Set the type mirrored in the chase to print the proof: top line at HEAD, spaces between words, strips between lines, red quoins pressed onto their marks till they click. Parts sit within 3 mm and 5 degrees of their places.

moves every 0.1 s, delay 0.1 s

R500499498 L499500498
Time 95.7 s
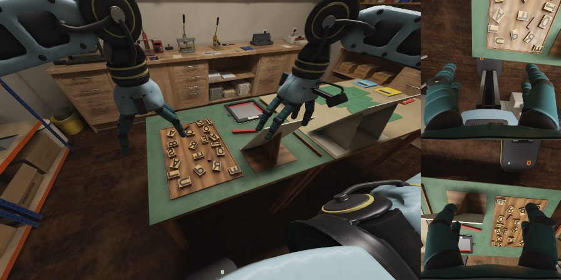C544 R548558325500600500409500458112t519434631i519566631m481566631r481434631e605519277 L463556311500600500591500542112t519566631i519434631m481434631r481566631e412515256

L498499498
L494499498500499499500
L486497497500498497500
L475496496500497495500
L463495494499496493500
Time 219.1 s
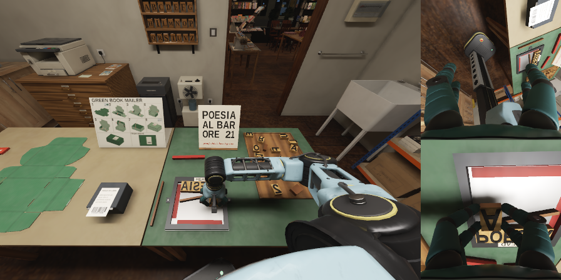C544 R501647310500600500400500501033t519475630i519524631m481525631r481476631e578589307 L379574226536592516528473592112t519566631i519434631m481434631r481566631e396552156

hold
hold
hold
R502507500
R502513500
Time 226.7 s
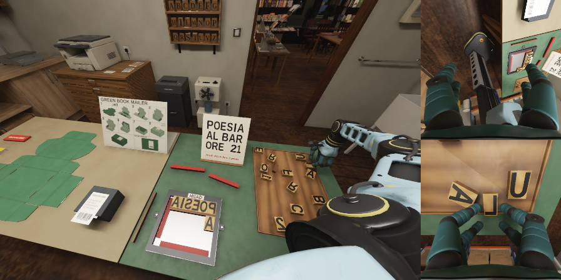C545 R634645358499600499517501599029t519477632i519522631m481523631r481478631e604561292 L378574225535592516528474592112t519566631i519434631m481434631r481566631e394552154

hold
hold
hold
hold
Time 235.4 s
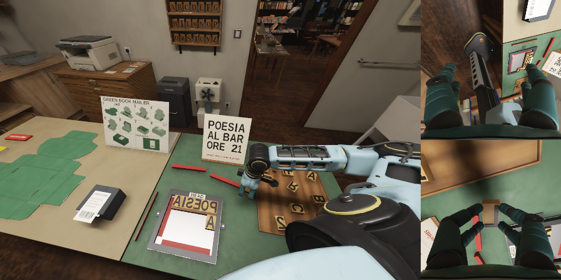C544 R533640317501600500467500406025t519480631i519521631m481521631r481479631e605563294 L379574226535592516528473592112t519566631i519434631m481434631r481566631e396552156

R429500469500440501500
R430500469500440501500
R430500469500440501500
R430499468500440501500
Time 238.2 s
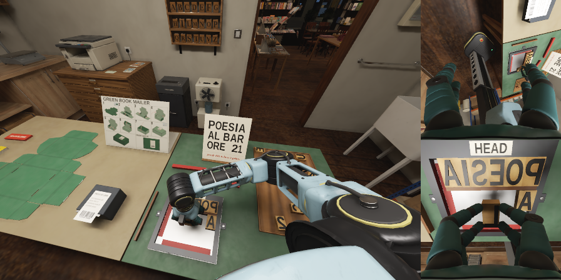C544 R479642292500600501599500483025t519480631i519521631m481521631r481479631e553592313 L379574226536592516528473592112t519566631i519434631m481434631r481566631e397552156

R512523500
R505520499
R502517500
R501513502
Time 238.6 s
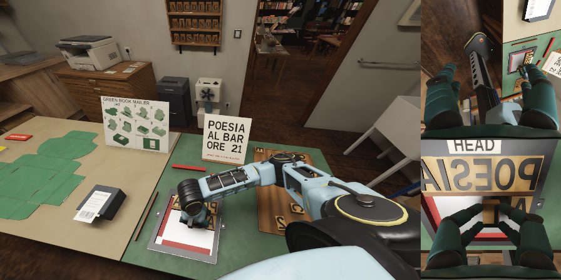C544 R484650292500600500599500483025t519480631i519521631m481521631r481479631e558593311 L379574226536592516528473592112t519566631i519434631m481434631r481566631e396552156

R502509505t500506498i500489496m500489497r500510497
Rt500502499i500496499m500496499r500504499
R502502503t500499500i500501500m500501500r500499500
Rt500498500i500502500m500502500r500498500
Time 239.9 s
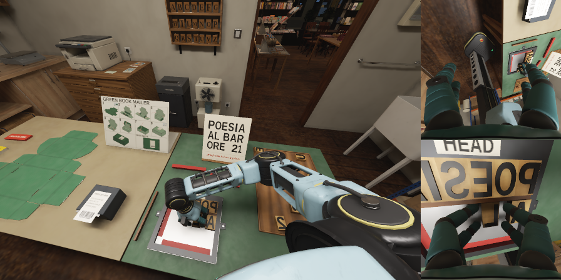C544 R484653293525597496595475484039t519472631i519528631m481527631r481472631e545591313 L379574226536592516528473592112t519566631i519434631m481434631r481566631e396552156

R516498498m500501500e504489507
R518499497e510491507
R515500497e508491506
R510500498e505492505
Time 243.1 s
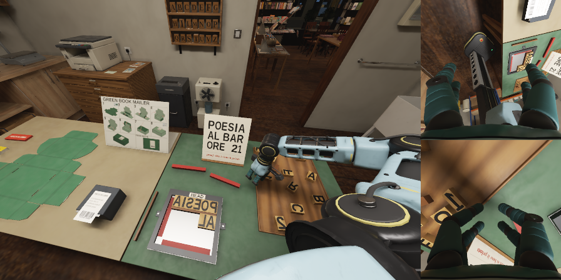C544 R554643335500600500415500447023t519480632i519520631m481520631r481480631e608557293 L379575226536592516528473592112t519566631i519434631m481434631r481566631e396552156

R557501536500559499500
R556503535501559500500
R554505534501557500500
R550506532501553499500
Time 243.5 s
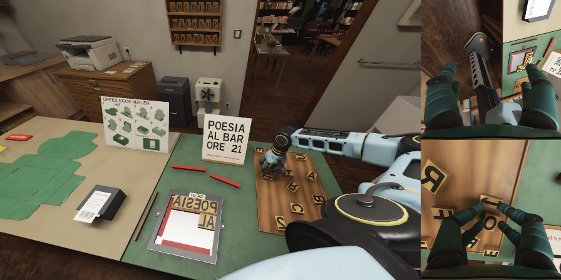C544 R572644347500600499401500513023t519480632i519520631m481520631r481480631e609554290 L379575226536592516528473592112t519566631i519434631m481434631r481566631e396552156

R539506525501542499500
R528506517501529499500
R515504509501516499500
hold
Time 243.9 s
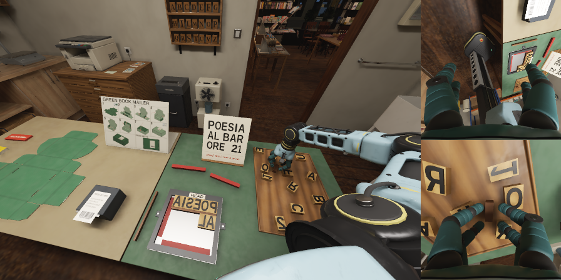C544 R585646356500600500417500556023t519480632i519520631m481520631r481480631e608556292 L379574226536592516528473592112t519566631i519434631m481434631r481566631e396552156

hold
R500499499500500500500
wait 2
R500500499
hold
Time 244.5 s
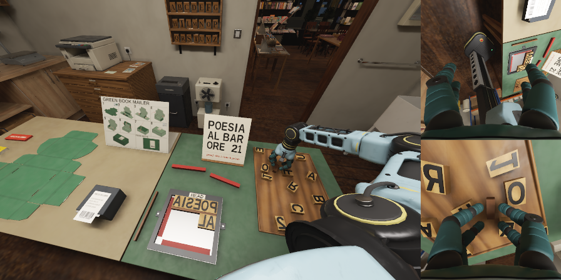C544 R586647356500600500419500559023t519480632i519520631m481520631r481480631e608556292 L379575226536592516528473592112t519566631i519434631m481434631r481566631e396552156

hold
R499500498
hold
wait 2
R501508499500501500500
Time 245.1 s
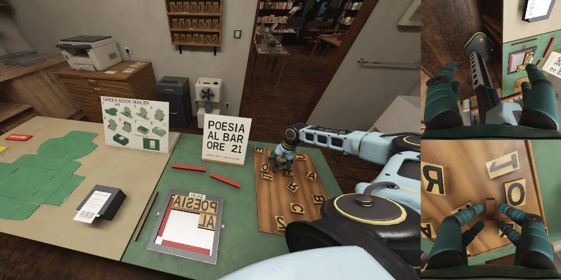C544 R585647356500600500419500559023t519480632i519520631m481520631r481480631e608556292 L379575226536592516528473592112t519566631i519434631m481434631r481566631e396552156

R501516498500502500500
R501521498
R500519499
R500514499
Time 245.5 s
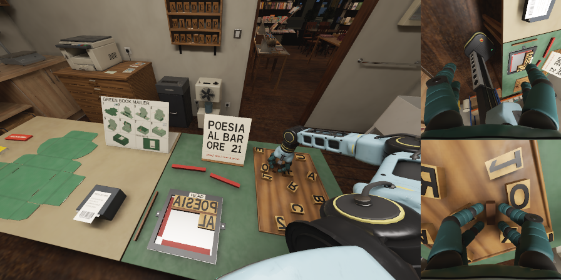C544 R586652356500600500420500560023t519480632i519520631m481520631r481480631e607558293 L379574226536592516528473592112t519566631i519434631m481434631r481566631e396552156

R500509499t500507500i500496501m500495500r500506500
R500505499
Rt500507499i500496500m500495500r500506500
Rt500502500m500495500r500506500
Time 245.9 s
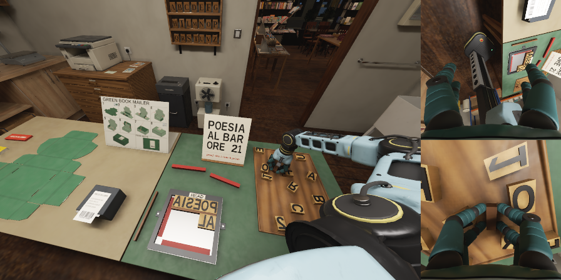C544 R586655356500600500420500560016t519486632i519518632m481517631r481484631e606560294 L379575226536592516528473592112t519566631i519434631m481434631r481566631e396552156

Rt500503499i500496499m500497499r500503499
Rt500507497i500490496m500491496r500508496
Rt500511496i500485494m500486494r500514494
Rt500511495i500483493m500485493r500515493
Rt500510496i500484494m500486494
hold
Rr500514494
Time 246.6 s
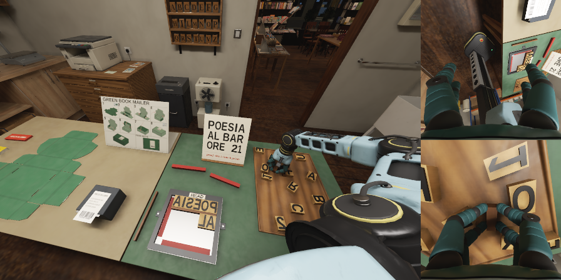C544 R586655356500600500420500560013t519488631i519517631m481515631r481486631e606560294 L379575226536592516528473592112t519566631i519434631m481434631r481566631e396552156

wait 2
R500493499
R500487499
R501478499
R499474498
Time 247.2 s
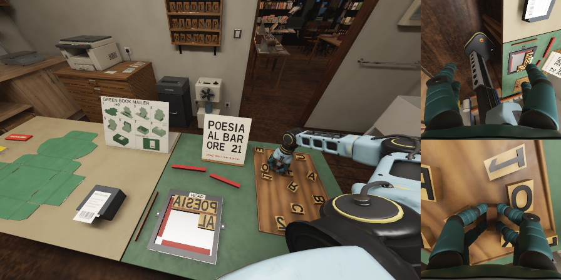C544 R586653356500600500420500560013t519488631i519517631m481515631r481486631e606559294 L379574226536592516528473592112t519566631i519434631m481434631r481566631e396552156

R492476495500499500500
R481482488500498500500
R462488477500495500500
R443490466500493500500
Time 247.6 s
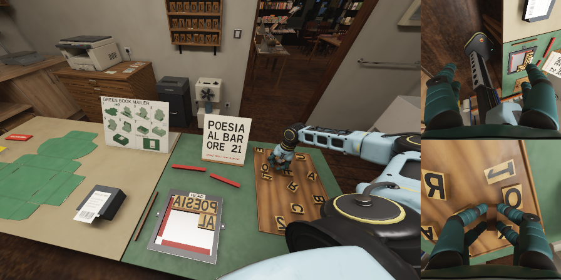C544 R582646354500600500420500559013t519488631i519517631m481515631r481486631e608556291 L379574226536592516528473592112t519566631i519434631m481434631r481566631e396552156

R430493458500491500500
R424496455500490501500
R423499453499490501500
R423500454499490501500e486519520
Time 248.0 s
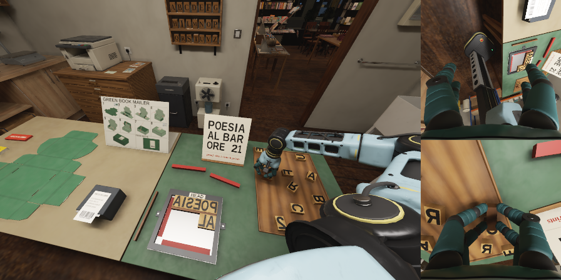C544 R560643341501600501414500551013t519488631i519517631m481515631r481486631e609555291 L379575226536592516528473592112t519566631i519434631m481434631r481566631e396552156

R424500454499490501500
R424500455499490501500
R424500454499490501500
R424499454500490500500
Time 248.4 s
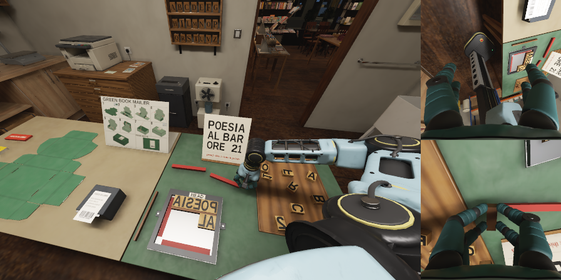C544 R534644326500600500409500541013t519488631i519517631m481515631r481486631e603562299 L379574226536592516528473592112t519566631i519434631m481434631r481566631e396552156

R424499454500490500500e448537534
R424500454500490500500e439537532
R424502454500490501500e431536527
R425504454500491501500e425535520
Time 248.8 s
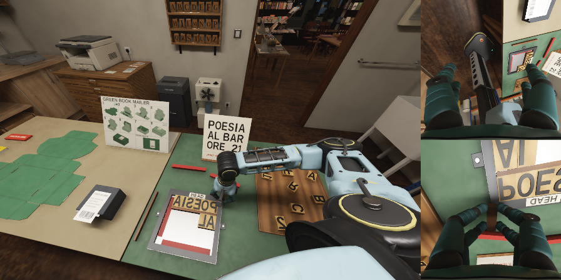C544 R509644311501600500405501530013t519488631i519517631m481515631r481486631e586575310 L379574226535592516528473592112t519566631i519434631m481434631r481566631e396552156

R428506456500491501500e423531513
R433508459500491501500
R447508467500493501500
R463507477500495501500
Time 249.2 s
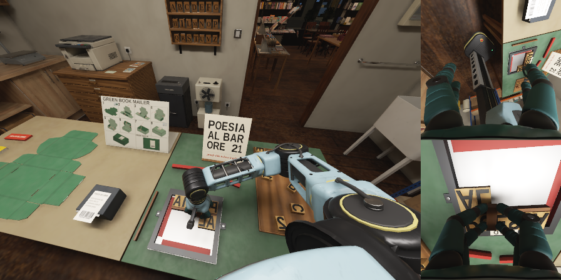C544 R485646297501600500402501520013t519488631i519517631m481515631r481486631e561585315 L379574226536592516528473592112t519566631i519434631m481434631r481566631e396552156

R481504487
hold
hold
hold
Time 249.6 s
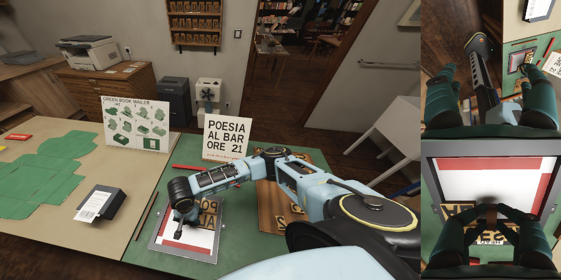C544 R478647293501600500401501517013t519488631i519517631m481515631r481486631e551589315 L379574226536592516528473592112t519566631i519434631m481434631r481566631e396552156

R501500500500500501500
hold
hold
R502507499
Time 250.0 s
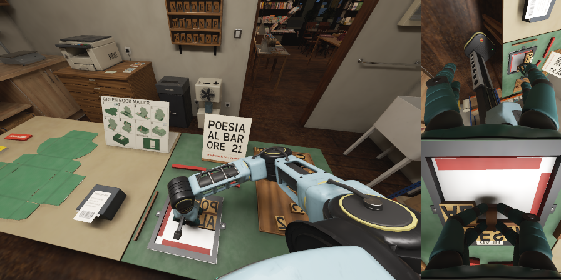C544 R478647293500600500401500517013t519488631i519517631m481515631r481486631e551589315 L379574226536592516528473592112t519566631i519434631m481434631r481566631e396552156

R503513498500499500500
R503518498
R503517499
R503514502
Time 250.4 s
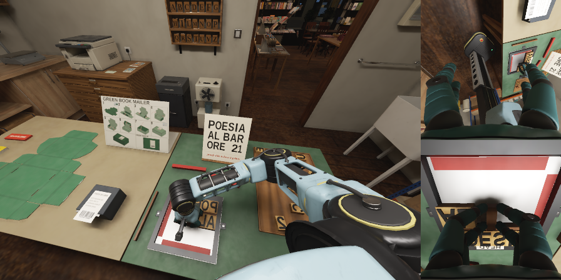C544 R478652293500600500401500516013t519488631i519517631m481515631r481486631e551590314 L379574226536592516528473592112t519566631i519434631m481434631r481566631e396552156

R502509505t500507497i500488496m500489496r500510496
R502505505t500502499i500496499m500496499r500504499
Rt500499500i500501500m500501500r500499500
Rt500497500i500503500m500503500r500497500
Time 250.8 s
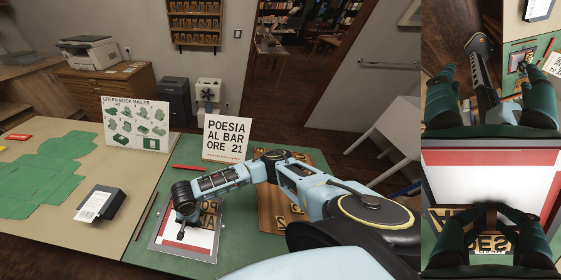C544 R478655294500600500401500516014t519487631i519517631m481516631r481486631e552591313 L379574226536592516528473592112t519566631i519434631m481434631r481566631e396552156

Ri500503500m500503500
hold
R501499500499500498500t500495500i500503500m500503500r500497500
R498498500497501485500i500500499m500501500
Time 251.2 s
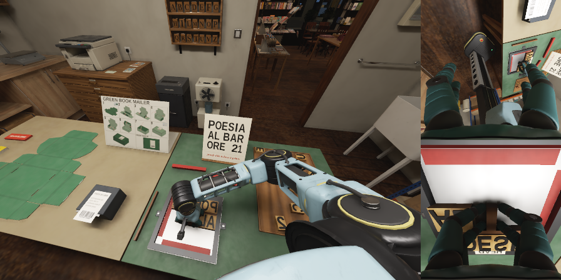C544 R478655294500600500401500516020t519484631i519520631m481519631r481483631e552591313 L379574226536592516528473592112t519566631i519434631m481434631r481566631e396552156

R496496501495501471500t500493500i500503500m500504500r500494500
R494494500494501463500m500504500e428493493
R496492499495500464500r500496500e432486492
R503493498497500475500e456485496
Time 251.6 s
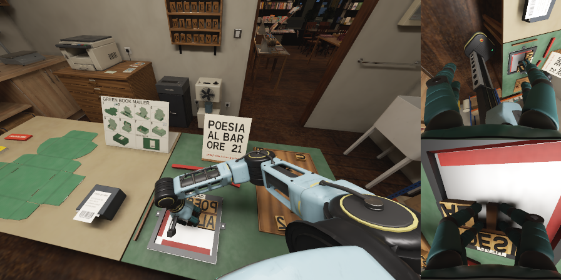C544 R478654294530595494406531516029t519477631i519522631m481523631r481478631e538591312 L379574226536592516528473592112t519566631i519434631m481434631r481566631e396552156

R512495497i500501500e482487502
R518497497499500495500e502491507
R520499497e509493508
R516499498
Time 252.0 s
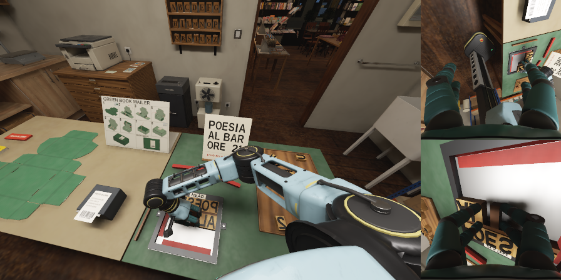C544 R481652293546589493413546515031t519477631i519523631m481524631r481477631e529586312 L380574226536592516528473592112t519566631i519434631m481434631r481566631e397552156

R511500498500500500500
hold
R503500499
hold
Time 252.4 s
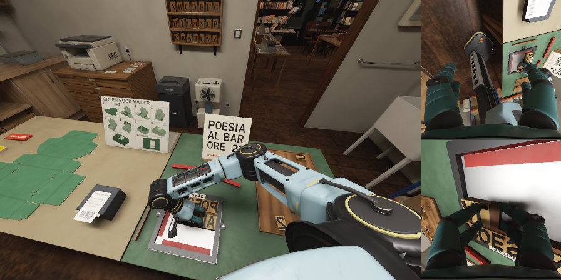C544 R484652293546589493413546515031t519477631i519524631m481524631r481477631e532585314 L379574226536592516528473592112t519566631i519434631m481434631r481566631e397552156

hold
hold
hold
R502499500
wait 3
R499500500
R497498500500500501500
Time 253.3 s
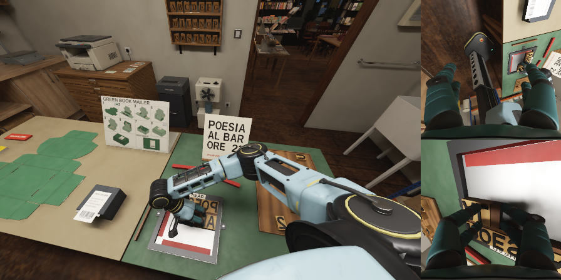C544 R485652293546589492413546515031t519477631i519524631m481524631r481477631e532585314 L379574226536592516528473592112t519566631i519434631m481434631r481566631e397552156

R497489500501500508500
R500480501503500515500t500494500i500506500m500505500r500494500
R510478504504502519500t500493500m500506500r500493500
R523482508505506518500
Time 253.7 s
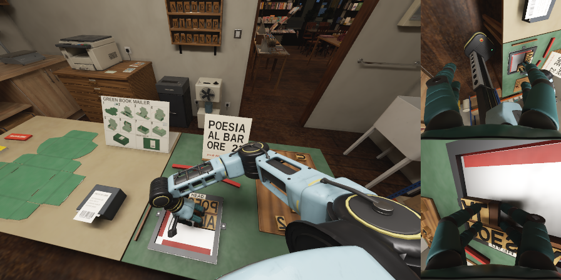C544 R484650293540592493410540516033t519475631i519525631m481525631r481476631e535584316 L379574226536592516528473592112t519566631i519434631m481434631r481566631e397552156

R546486516506514520500t500498500r500497500
R566489522507520522500
R580491526507525521500
R586495526505527517500
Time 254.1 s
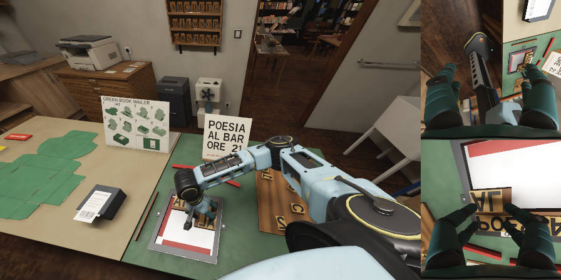C544 R495645298516599497406516529043t519470631i519530631m481530631r481470631e560580319 L379574226536592516528473592112t519566631i519434631m481434631r481566631e397552156

R588498524503528510500
R588499523502528504500
R587499520501527501500
R588500518500527499500
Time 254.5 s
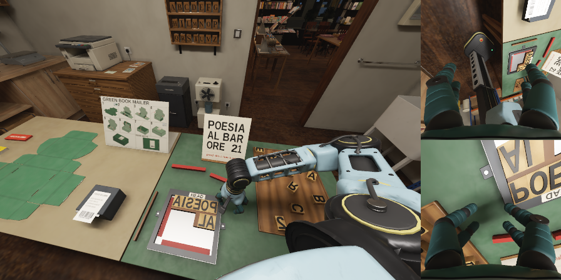C544 R522643306499600500418500557043t519470631i519530631m481530631r481470631e595568305 L379574226536592516528473592112t519566631i519434631m481434631r481566631e396552156

R589500515500527499500
R590500513500528499500e533453438
R590499510500528499500e523458440
R589499508500528499500e516465443
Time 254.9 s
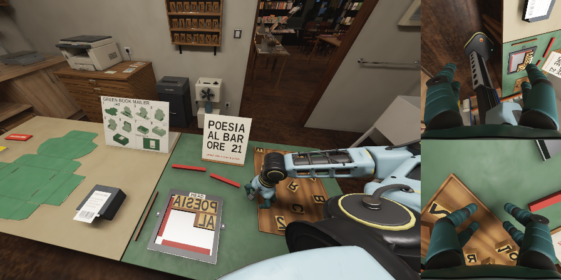C544 R551644312500600500440500580043t519470631i519530631m481530631r481470631e612551285 L379574226536592516528473592112t519566631i519434631m481434631r481566631e396552156

R589500505500527499500
R589500504500527499500
R590502503500527499500
R590503502500527500500
